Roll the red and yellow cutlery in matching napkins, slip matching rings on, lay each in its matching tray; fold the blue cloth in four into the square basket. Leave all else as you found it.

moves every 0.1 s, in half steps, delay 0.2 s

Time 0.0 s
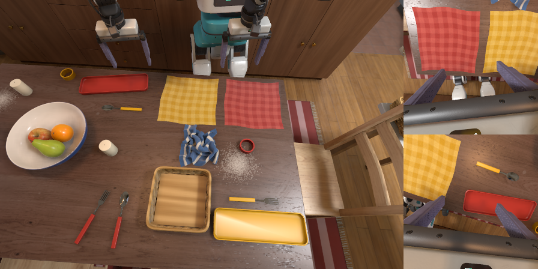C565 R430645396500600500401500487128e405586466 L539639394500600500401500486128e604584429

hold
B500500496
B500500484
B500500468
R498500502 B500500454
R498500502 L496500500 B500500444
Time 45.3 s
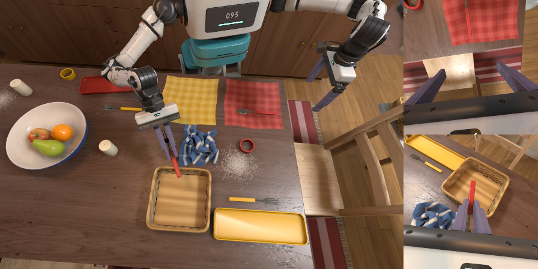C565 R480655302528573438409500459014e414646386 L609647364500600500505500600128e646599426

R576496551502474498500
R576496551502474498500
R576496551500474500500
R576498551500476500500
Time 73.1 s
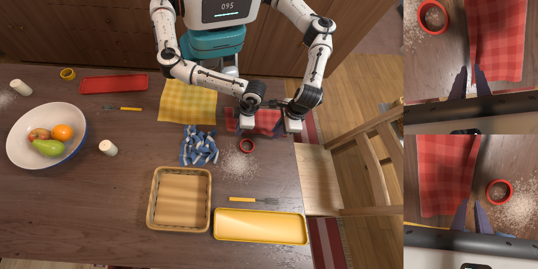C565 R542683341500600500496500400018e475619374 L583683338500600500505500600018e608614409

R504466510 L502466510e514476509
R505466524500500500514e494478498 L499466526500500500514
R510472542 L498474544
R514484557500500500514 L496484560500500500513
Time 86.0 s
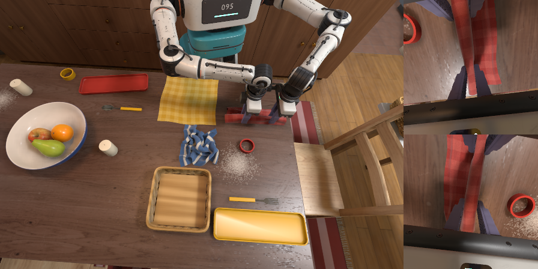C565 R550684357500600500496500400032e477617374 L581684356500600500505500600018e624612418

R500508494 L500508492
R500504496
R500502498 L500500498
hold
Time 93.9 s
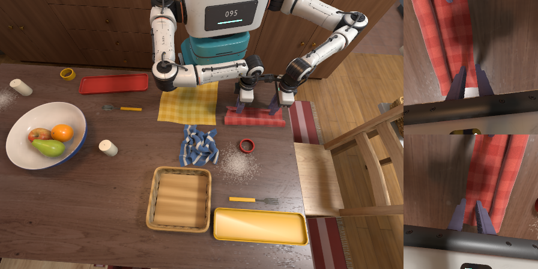C565 R546688373500600500495500400021e472621361 L585688371500600500505500600023e641615420

R500502498500500500496 L500502500500500500496
L500502498
R500502496500500500496 L500502496500500500496
R500504494 L500502496
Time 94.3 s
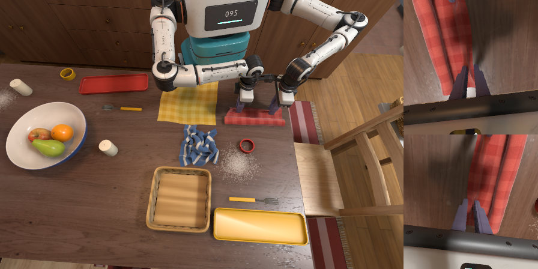C565 R546688373500600500496500400016e472621361 L585688371500600500505500600016e641615420

R498502494500500500496 L500502496500500500496
R498502494 L500502494
R500504496500500500497 L500502494500500500497
R500502496 L500502494
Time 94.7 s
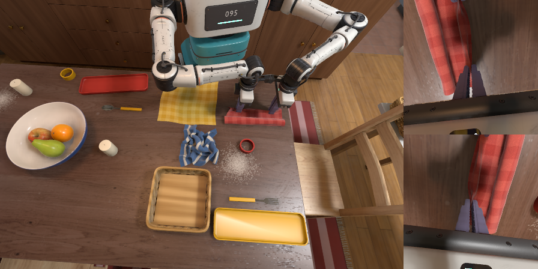C565 R546688372500600500496500400006e471621361 L585688370500600500505500600006e641615419

R500502494 L500502494
R498502494 L500502494
R498502494 L500502496
L500502496
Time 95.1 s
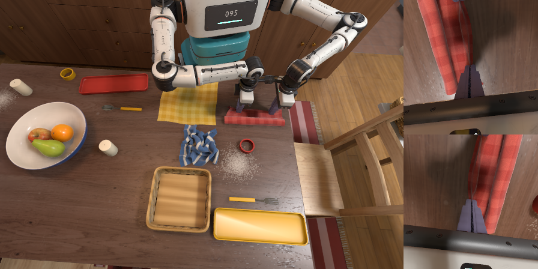C565 R546688371500600500496500400002e471621361 L585688369500600500505500600002e641615419

L500502496
R500502498
hold
hold
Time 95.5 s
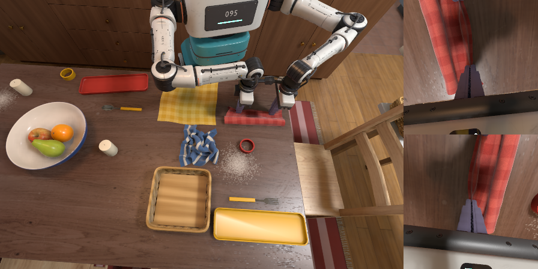C565 R546688370500600500496500400002e471621361 L585688368500600500505500600002e640615418

hold
R500500500 L500500498
R500496498 L500496498
R500488498 L500488498
R500482498502500500500 L500480496
R498480494504500500500 L500478494504500500500
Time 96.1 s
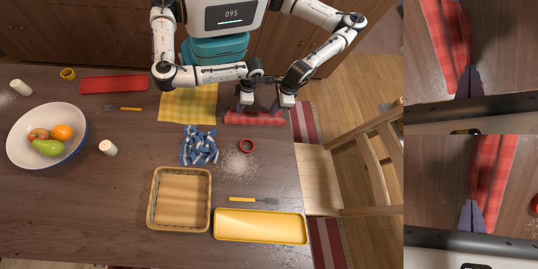C565 R546687370500600500496500400002e471621361 L585687368500600500505500600002e640615418

R498480492506500500500 L498478492508500500500
R500480490510500500500 L498480488510500498500
R501482486514500501500 L499482486512500498500e477486475
R499486484514500499500 L501484484514500499500e473488473
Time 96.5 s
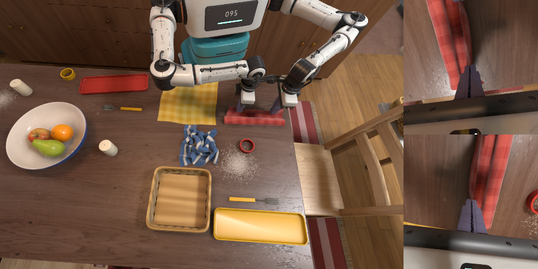C565 R546683368500600504496504400002e471619361 L585682366500600504505496600002e639613417

R499488484514500499500 L499486484516500499500e471494473
R499492484516500499500 L499490482516500499500e467498471
R501490482514500499500 L499490480514500499500e467494473
R499494480514500501500 L499494480514500499500
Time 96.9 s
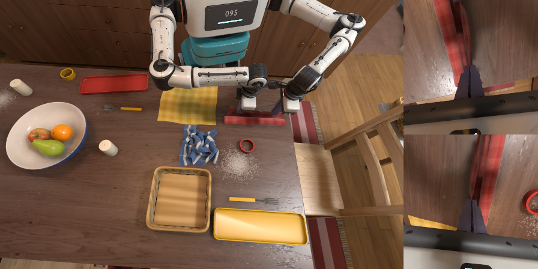C565 R546680365501599515496515401002e470619361 L584679363501599516505484599002e633611411

R499496480514500501500 L499496478514500501500
R499500480514500499500 L499500478514500501500
R499502480514500499500 L501502480514500499500
R499504480514500499500 L501506480514500499500
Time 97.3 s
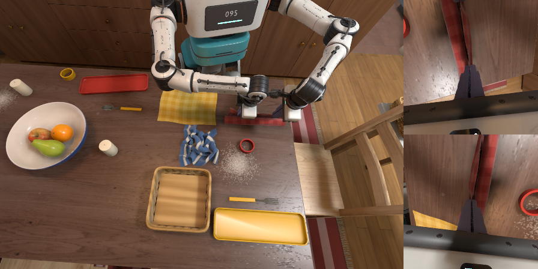C565 R545679361501596527496527404002e472620361 L584678358501596527505473596002e625611404

R499508480514500501500 L499510480514500499500
R501510482512500500500 L499510482512500498500
R499508484510500500500 L499508484510500498500
R500506490506500498500 L500506490506500498500
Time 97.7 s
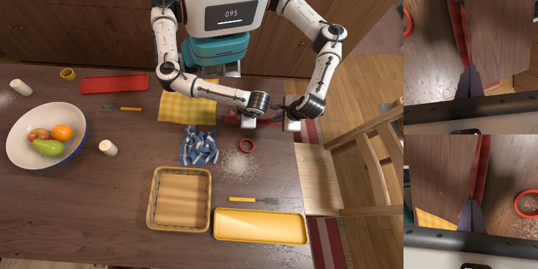C565 R545680356501593538496538407002e475622361 L584679354502593538504462592002e614613398

R500504494504500498500 L500506494
R500502496 L500502498500500500500
hold
hold
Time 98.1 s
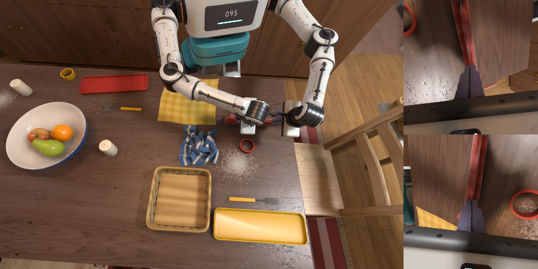C565 R545681354502591542496542409002e478623362 L584680352502591542504458591002e607614395

hold
L500500498
hold
L500500500502500500500
hold
R500502498498500502510
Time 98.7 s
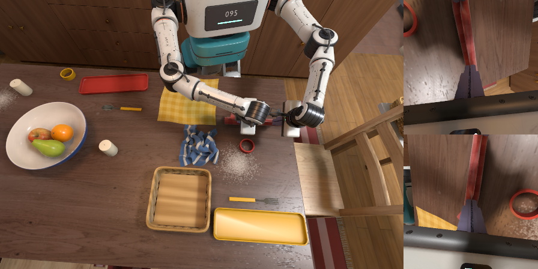C565 R545681354502591542496542409002e478623362 L584680351502591542504458591002e606614395

R500502494496500502507
R500502492494500500513
R498502490492500500500
R498502488488500500504e492488496
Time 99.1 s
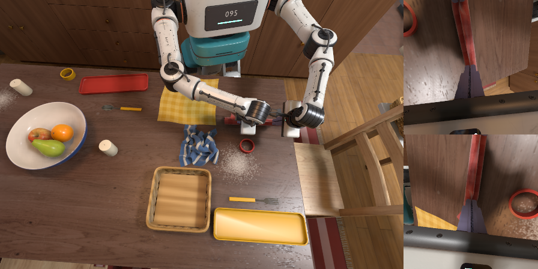C565 R545681353502591541496541409002e478623362 L584680352502591542504458590002e606615394

R499502486484500501500
R499502484482502501500
R499502482478500501500
R499494482474500501500
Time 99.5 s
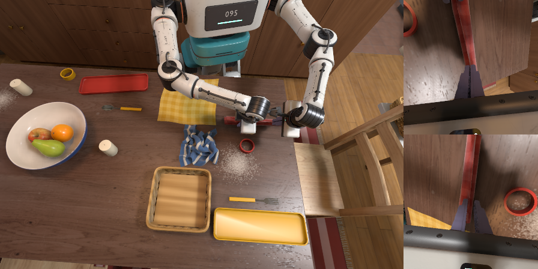C565 R545682351501595532496532405016e476621361 L584680352502591542504458591002e606614394

R501484484472500501500
R502478490474500499504
R506472496478500495500
R514470505484500489517
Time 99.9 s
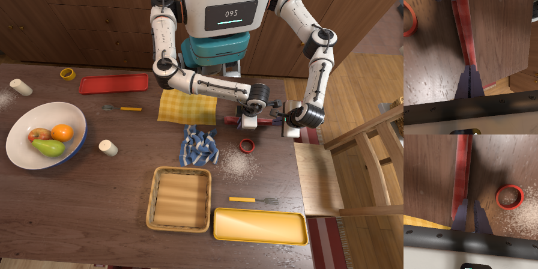C565 R545680347501599513496513401016e473618361 L584680352502591542504458590002e606615394

R525476517491500482500
R533484523495502474527e468500497
R537488526497500470500e466508499 Le502502500
R537488528499500472513
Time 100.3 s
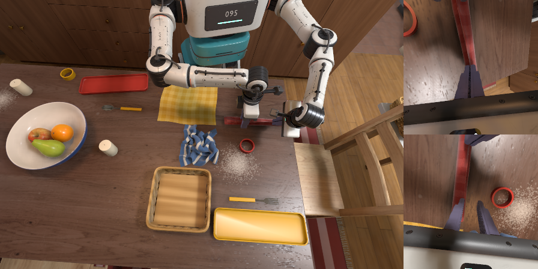C565 R548674348509600500496500400033e468615360 L584680352502591542504458590002e606615394

R535488525499500474500
R529490521501500478504
R520494513501500484500
R510496508500500492500
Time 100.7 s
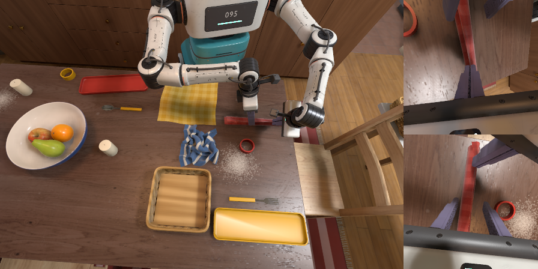C565 R556672354530595498495499400062e462617360 L584680352502591542504458591002e606615394

hold
hold
hold
hold
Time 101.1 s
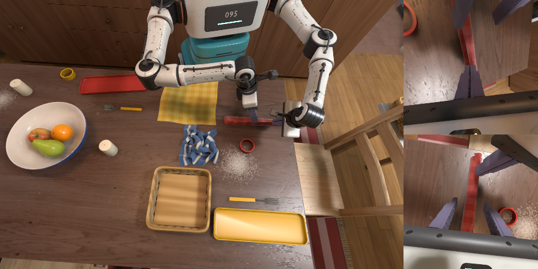C565 R559671356537593498495500400066e460619360 L584680352502591542504458591002e606615394

R504506498
R510512498500500500495
R520522497500500502500
R526528495500500504494
R526534497500500504497
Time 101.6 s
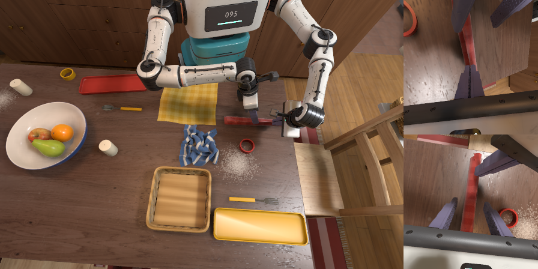C565 R560672355537593498495500400066e461620360 L584680352502591542504458591002e606615394

R520536497
R514534497
R508530500500500500500
R504528500
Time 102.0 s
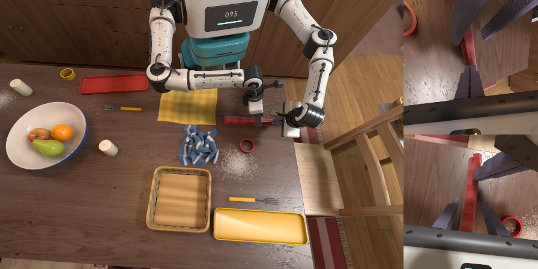C565 R566680355535594498495500400058e467623361 L584680352502591542504458591002e606615394

R502524500
R502518500
R502510500
R500504500
